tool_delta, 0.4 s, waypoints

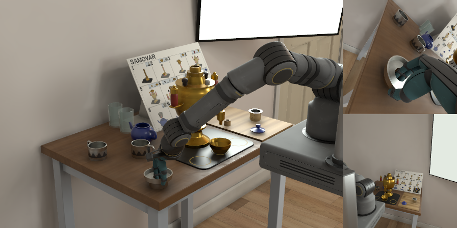R -34 698 1324, 1 100 -2, -33 2 94, 22, tips 13 21 104, 20 55 106, 6 56 105. Base. Camera 730, 0 35 94, 100 1 0

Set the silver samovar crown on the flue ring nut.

R492542357491501460485t502516496i499492498m499493498 B500500500
